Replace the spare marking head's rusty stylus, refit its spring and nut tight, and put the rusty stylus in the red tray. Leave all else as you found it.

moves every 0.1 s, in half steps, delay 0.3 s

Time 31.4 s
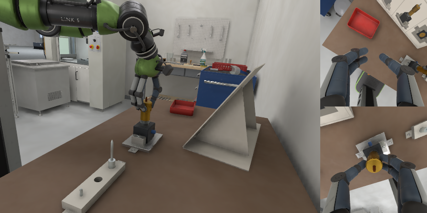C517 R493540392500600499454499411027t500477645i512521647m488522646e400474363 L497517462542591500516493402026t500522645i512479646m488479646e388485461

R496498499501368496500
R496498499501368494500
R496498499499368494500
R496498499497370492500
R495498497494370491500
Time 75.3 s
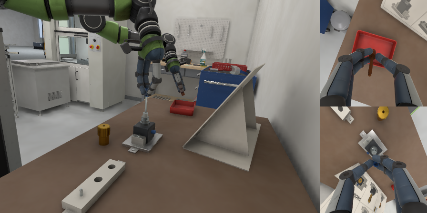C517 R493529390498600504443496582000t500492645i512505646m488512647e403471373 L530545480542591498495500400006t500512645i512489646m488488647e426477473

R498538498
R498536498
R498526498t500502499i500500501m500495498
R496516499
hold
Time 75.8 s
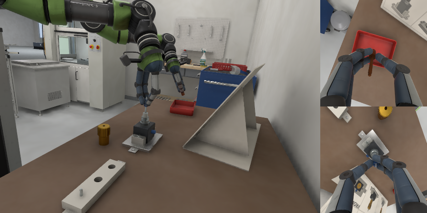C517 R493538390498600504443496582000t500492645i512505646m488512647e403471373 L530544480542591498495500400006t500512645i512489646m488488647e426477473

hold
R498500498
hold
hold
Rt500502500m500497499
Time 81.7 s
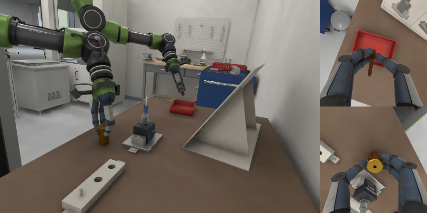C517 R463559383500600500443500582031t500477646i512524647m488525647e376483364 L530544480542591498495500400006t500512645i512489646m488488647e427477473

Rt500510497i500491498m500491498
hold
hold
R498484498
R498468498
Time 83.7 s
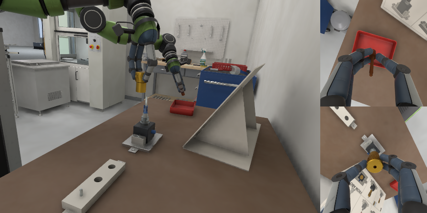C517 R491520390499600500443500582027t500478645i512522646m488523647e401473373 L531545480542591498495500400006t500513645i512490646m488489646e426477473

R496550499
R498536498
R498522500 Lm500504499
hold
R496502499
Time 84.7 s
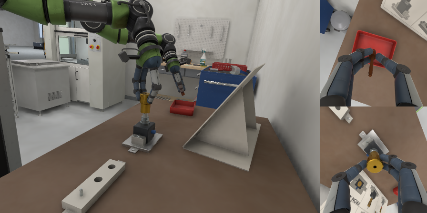C517 R493534391500600500443500582027t500478645i512522646m488523647e402472374 L530545480542591498495500400006t500512645i512490646m488489646e426477473

hold
R498498498
R500502498502500500500
R500506498
R500510498
R497510496502500500500
R497512496
R498512498
R498510498
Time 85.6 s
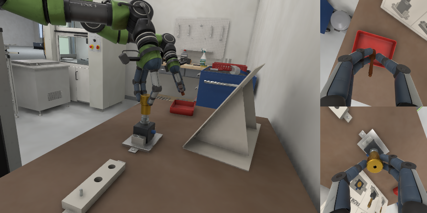C517 R493536391500600501443499582027t500478645i512522646m488523647e402472374 L530544480542591498495500400006t500512645i512490646m488489646e426477473

R498508498
R496510499
R496508499
hold
hold
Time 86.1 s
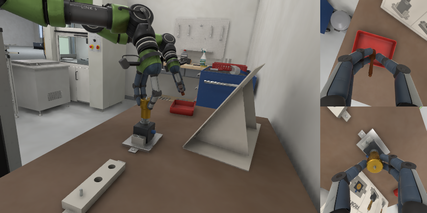C517 R493539391500600502443499582027t500478645i512522646m488523647e402472374 L530544480542591498495500400006t500512645i512490646m488489646e426477473

R498498498500522500500
R498498498500546500500
R496498499500580500500
R496500499502604498500
R496498499504620497500
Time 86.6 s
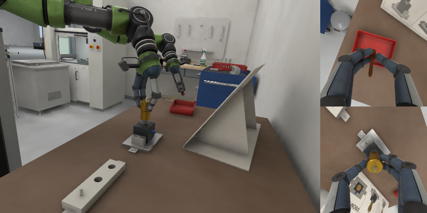C517 R493540391500600502449499586027t500478645i512522646m488523647e404470374 L530544480542591498495500400006t500512645i512490646m488489646e426477473

R496498499506624497500
R496498499508626497500
R496498499508626497500
R498498498510626498500
R498498498510626498500
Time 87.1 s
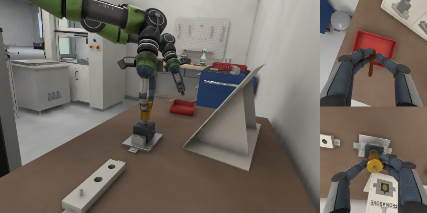C517 R492540391504600503528496596027t500478645i512522646m488523647e417460378 L530544480542591498495500400006t500512645i512490646m488489646e426477473

R498498498510626500500
R498498498511626502500
R500498498511626504500
R500498498511626506500
R502498498510628508500
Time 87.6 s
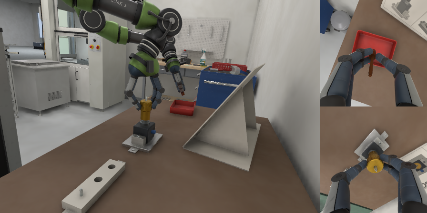C517 R492540391509600502594491532027t500478644i512522646m488523647e425453374 L530544480542591498495500400006t500512645i512490646m488489646e426477473

R502498498508628509500
R502498498506628509500
R499498496505626507500
R499498496503626506500
R499498496503628506500
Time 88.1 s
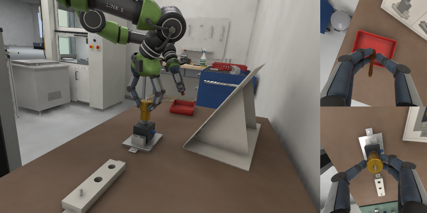C517 R493540392504600501580497440027t500478644i512522646m488523646e421459366 L530544480542591498495500400006t500512645i512490646m488489646e426477473

R499498496503628504500
R497498496502628502500
R497498496500626498500
R498498498500622498500 Li500503499m500506498
R498498498501606496500
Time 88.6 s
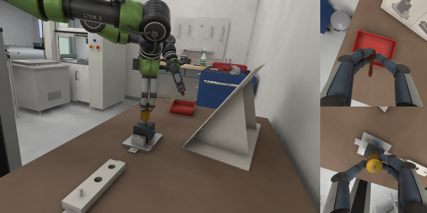C517 R493540392499600500496500400027t500477645i512521646m488522646e406471363 L530545480542591498495500400006t500512645i512490646m488489646e426477473

R498500498501582496500t500511497i500492498m500492498
R498498498501548496500t500504499i500497499m500497499
R498498498500518498500t500499500i500501500m500501500
R498498500500484500500t500498500i500502500m500502500
R498498500500456500500t500497500i500503500m500503500
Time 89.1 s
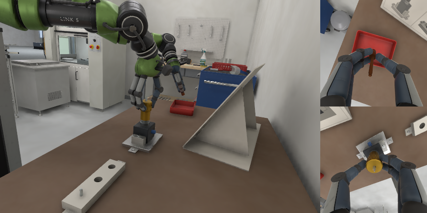C517 R493540391500600500426500433027t500477645i512521646m488522646e395477363 L530544480542591498495500400006t500512645i512490646m488489646e426477473

R496498499500422500500t500497500i500503500m500503500
R496498499500396500500t500498500
R496498499500380500500i500503500m500502500
R498496500502376500500t500499500
R498496498502374498500
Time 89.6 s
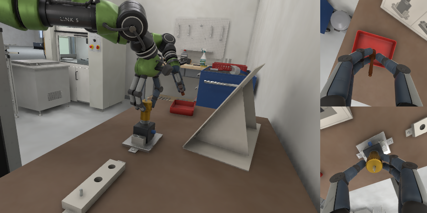C517 R493540391500600499447499415035t500473645i512525646m488526646e400475363 L530544480542591498495500400006t500512645i512490646m488489646e427477473

R496496499501374496500t500499500m500501500
R496496499501374496500
R494496499499374494500i500501500
R494496499499374492500
R494498499497374492500
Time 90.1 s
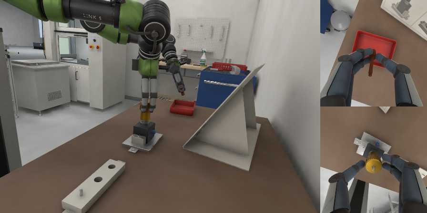C517 R493540391503600500539499408038t500472645i512527646m488528646e416464364 L530545480542591498495500400006t500512645i512490646m488489646e426477473

R494496499495374493500
R493496497493376493500
R495496497491376494500
R495496497489374496500
R498496498487374498500
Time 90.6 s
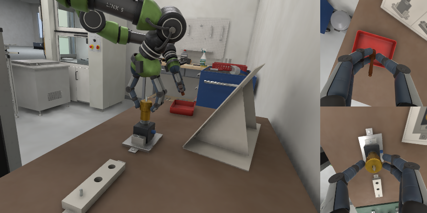C517 R493540391508600503598493480039t500471645i512528646m488528646e425454371 L530544480542591498495500400006t500512645i512490646m488489646e426477473

R496498499488374500500
R498498498488374502500
R498498498489374504500
R500498498491374504500
R500498498493374505500
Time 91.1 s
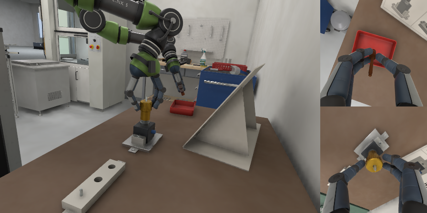C517 R493540391507600503572493569039t500471645i512528646m488528646e422455377 L530544480542591498495500400006t500512645i512490646m488489646e426477473

R500498498495374505500
R498498498494374503500
R498498498496374501500
R498498498498374498500
R498498498500374498500
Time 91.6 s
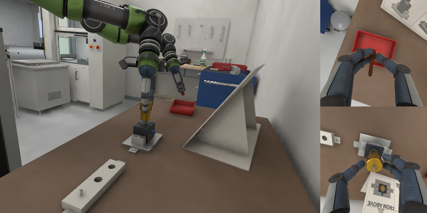C517 R493540391500600501484499599039t500471645i512528646m488528646e409466377 L530544480542591498495500400006t500512645i512490646m488489646e426477473

R498498498502378498500t500503500i500497500m500496500
R500498498502396498500t500504500i500496500m500495500
R500498500502420498500t500504500i500496500
R500498500502452498500t500504500i500496500m500495500
Rt500504500i500496500m500501500
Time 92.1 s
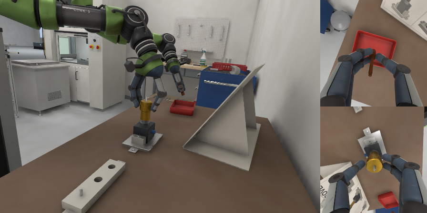C517 R493540391499600499410499544036t500473645i512527646m488526646e396476370 L530544480542591498495500400006t500512645i512490646m488489646e426477473

Rt500504500i500499500m500501500
Rt500502499i500498499m500497499
Rt500506498i500494498m500491498
Rt500509497i500491498m500489497
hold
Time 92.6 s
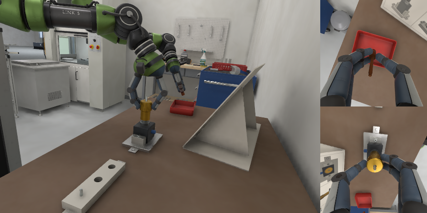C517 R494540391500600500401500517030t500477645i512524647m488525647e394477368 L530544480542591498495500400006t500512645i512490646m488489646e427477473

R498498498500512500500t500509497
R497498496500532500500
R497498496500562500500
R495498497500592500500
R495500497500612500500
R496498499500622498500
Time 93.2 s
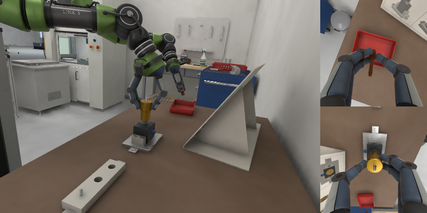C517 R493540391500600500403500524028t500478645i512523646m488523646e394477368 L530544480542591498495500400006t500512645i512490646m488489646e426477473

R496498499500626498500
R496498499500626498500t500510497
R496498499502626498500t500512496i500491497m500490497
R496498499503626495500t500513496i500490497m500489497
R496498499505626495500t500514495m500488497
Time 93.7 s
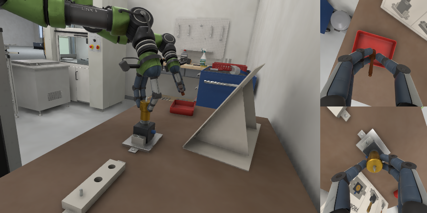C517 R493540391500600501451499587027t500478645i512522646m488523646e404470375 L530544480542591498495500400006t500512645i512490646m488489646e426477473

R496498499507626495500
R496498499509626494500
R496498499511628496500
R498498498512628498500
R498498500514626499500
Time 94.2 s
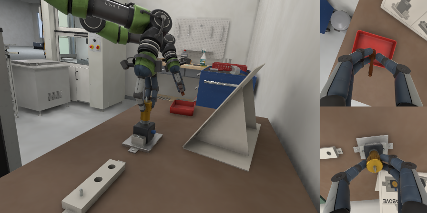C517 R493540391506600501552496585027t500478644i512522646m488522647e421456378 L530544480542591498495500400006t500512645i512490646m488489646e426477473

R500498500513626502500
R500498500513626504500
R500498500511628506500
R502498500509628506500
R502498500507628507500
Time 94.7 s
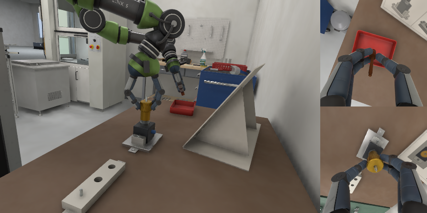C517 R492540391508600501600492505027t500479644i512523646m488523647e426453372 L530544480542591498495500400006t500512645i512490646m488489646e426477473

R502498498507628507500
R502498498505628505500
R502498498505628505500
R502498498502628502500
R500498498504628499500
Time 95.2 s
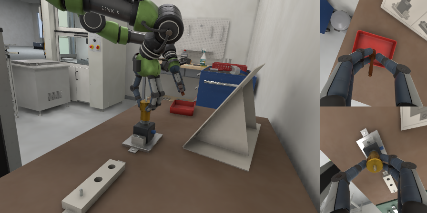C517 R493540392502600499561498420027t500478644i512522646m488522647e418463365 L530545480542591498495500400006t500512645i512490646m488489646e426477473

R500498498502628498500
R500498498502628498500
R500498498501616496500
R500498498501596496500
R500498498501564494500t500507498i500495498m500494498
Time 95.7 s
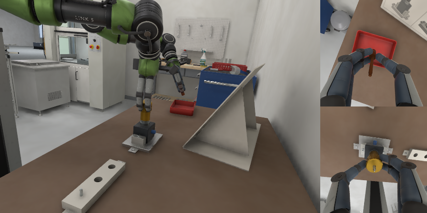C517 R493540392498600499469498405027t500477644i512522646m488522646e402474363 L530544480542591498495500400006t500512645i512490646m488489646e426477473

R500498498501534496500t500499500i500499500m500499500
R498498498501500496500t500498500i500501500m500501500
R498498498502470498500t500498500i500503500m500503500
R498498498500438498500t500497500i500504500m500504500
R498498498500408500500
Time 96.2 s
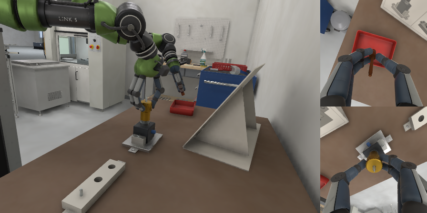C517 R493540391499600500423499436028t500476645i512522646m488522647e395477364 L530544480542591498495500400006t500512645i512490646m488489646e426477473

R498498500500388500500
R498496500502378500500
R498496500502374500500i500501500m500502500
R496496499502374498500t500499500
R496496499501374496500i500502501
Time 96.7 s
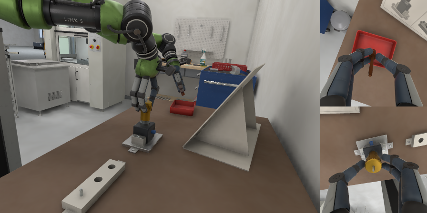C517 R493541391500600499472499404036t500472645i512526646m488526647e404472363 L530544480542591498495500400006t500512645i512490646m488489646e426477473

R494496499501374494500t500499501
R494496499499374492500i500501500
R494496499497374492500
R493498497495374493500
R495496497493374493500
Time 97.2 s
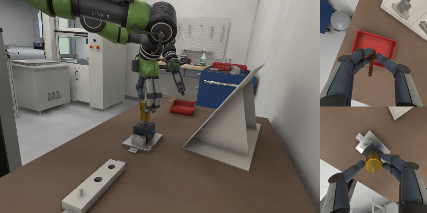C517 R493540391504600501563498423039t500471645i512528647m488528647e420461366 L530544480542591498495500400006t500512645i512490646m488489646e426477473

R495496497491376494500
R496496499489376496500
R496498499489374498500
R496498499488374500500
R496498499488374502500
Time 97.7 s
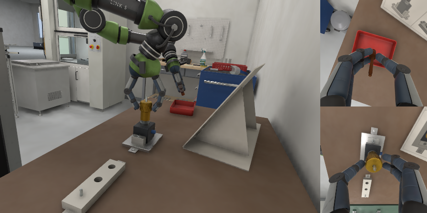C517 R493540391509600503599491508039t500471646i512528646m488528647e426453373 L530545480542591498495500400006t500512645i512490646m488489646e426477473

R497496496488374502500
R499498496491374504500
R498498498493374505500
R500498498493374505500
R498498498494374503500
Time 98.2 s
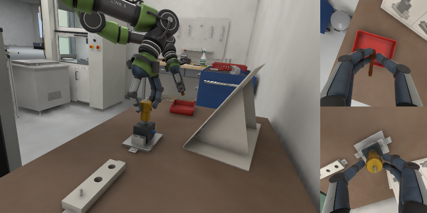C517 R493540391505600502558495582039t500471646i512528646m488528647e422456378 L530545480542591498495500400006t500512645i512490646m488489646e426477473

R498498498496374501500
R498498498498374500500
R498498500500374500500
R498498498500374498500
R498498498501386496500t500506500i500495500m500495500
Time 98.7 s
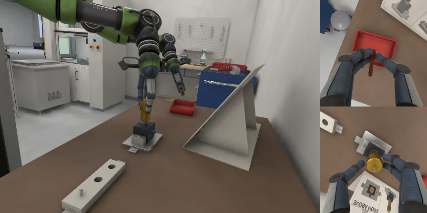C517 R493540391499600500456499590039t500471646i512528646m488528647e404470375 L530544480542591498495500400006t500512645i512490646m488489646e426477473

R500498498501406496500
R500498500502436498500t500506500m500495500
Rt500506500i500495500m500495500
Rt500502499i500499500m500498499
Rt500507497i500495498m500494498
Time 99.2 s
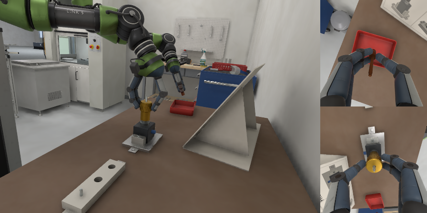C517 R493540391500600499403500526031t500476646i512524646m488525647e394477368 L530544480542591498495500400006t500512645i512490646m488489646e426477473

Rt500512495i500491497m500490497
Rt500515494i500488496m500487496
R498498498500510500500t500510497i500492498m500491498
R496498499500532500500
R496498499500562500500
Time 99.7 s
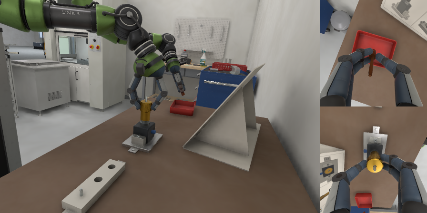C517 R494540391500600500402500517028t500478645i512523646m488524647e394477368 L530544480542591498495500400006t500512645i512490646m488489646e426477473

R496498499500592500500
R495500497500612500500m500491497
R496498499500624498500t500512496i500491498m500490497
R496498499498626498500t500514495i500490497m500489496
R496498499500628498500m500488497
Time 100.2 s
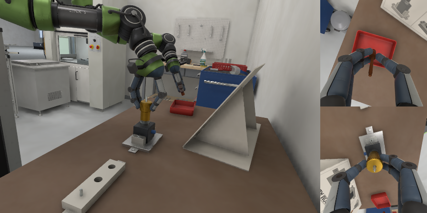C517 R493540391499600501416499555028t500478645i512523646m488523647e397475370 L530544480542591498495500400006t500512645i512490646m488489646e426477473

R496498499502626498500i500490497
R496498499503628495500m500489497
R496498499505628495500
R496498499507628495500
R496498499509626494500
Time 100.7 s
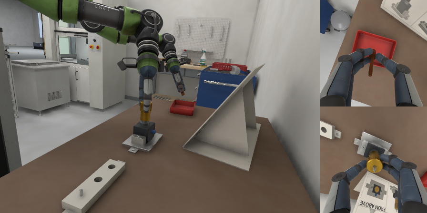C517 R493540391503600501507499600027t500478645i512522646m488522646e414463378 L530544480542591498495500400006t500512645i512490646m488489646e426477473

R496498499509626496500
R498498498512626498500
R498498498513628502500
R498498500513628504500
R500498500511628504500
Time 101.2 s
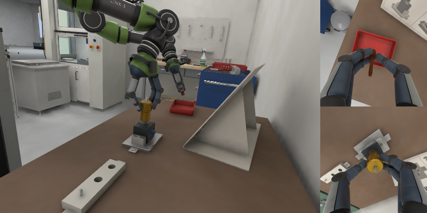C517 R492541391509600501586492551027t500478645i512522646m488523647e425453376 L530544480542591498495500400006t500512645i512490646m488489646e426477473

R500498500511626506500
R500498498509626506500
R502498498507628507500
R502498498505628507500
R502498498505628507500
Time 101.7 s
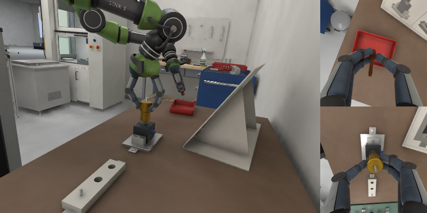C517 R492541392506600501594494467027t500478645i512522646m488523647e426454370 L530544480542591498495500400006t500512645i512490646m488489646e426477473

R500498498505628505500
R500498498503628504500
R500498498502628502500
R500498498502628500500
R499498496502628498500
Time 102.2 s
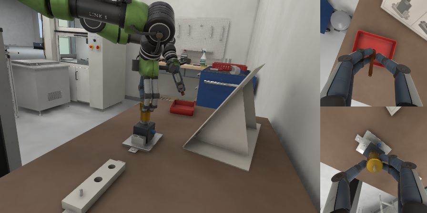C517 R493541392500600499517499401027t500478645i512522646m488522646e411468363 L530544480542591498495500400006t500512645i512490646m488489646e426477473

R499498496501616496500
R497498496501594496500
R498498498501564496500t500507498i500495499m500494499
R498498498502534498500t500499500i500499500m500499500
R498498498500502498500t500499500i500502500m500501500
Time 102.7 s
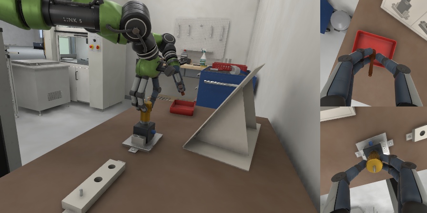C517 R493541392499600500433499426027t500478645i512522646m488522646e397476363 L530544480542591498495500400006t500512645i512490646m488489646e426477473

R498498498500472498500t500498500i500503500m500503500
R498498498500438500500t500497500i500504500m500504500
R498498498500408500500
R498498498500386500500
R496498501502378500500
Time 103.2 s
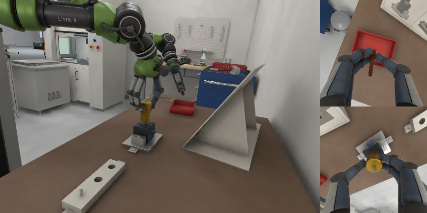C517 R493541391500600500435500424034t500474645i512525646m488525647e397476363 L530544480542591498495500400006t500512645i512490646m488489646e427477473

R496498501502374500500t500499500i500501500m500501500
R496496499502374498500
R496496499501374496500t500499500i500501500
R494496499501374494500t500499500
R494496499499374492500
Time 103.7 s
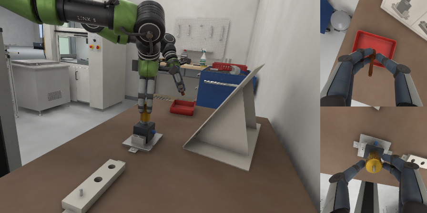C517 R493541391501600499520499402038t500472645i512527646m488527647e411468363 L530544480542591498495500400006t500512645i512490646m488489646e426477473

R494496499497374492500
R495496497495374493500
R493496497493374493500
R495496497491376494500
R494498499489376496500
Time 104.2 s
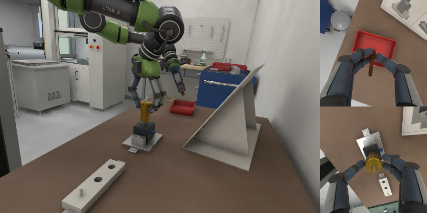C517 R493541391507600502592494461039t500471645i512527646m488528647e424456368 L530544480542591498495500400006t500512645i512490646m488489646e426477473

R496496499489374498500
R496498499488374500500
R498498498488374502500
R499498496488374502500
R500498498491374504500
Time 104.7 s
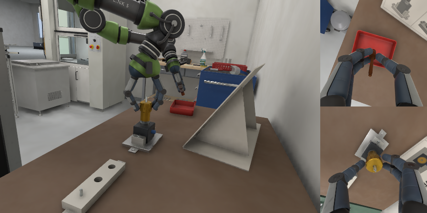C517 R493541391507600503584492554039t500471645i512527646m488528647e425453376 L530544480542591498495500400006t500512645i512490646m488489646e426477473

R498498498493374505500
R498498498493374505500
R498498498494374503500
R498498498496374501500
R498498498498374500500
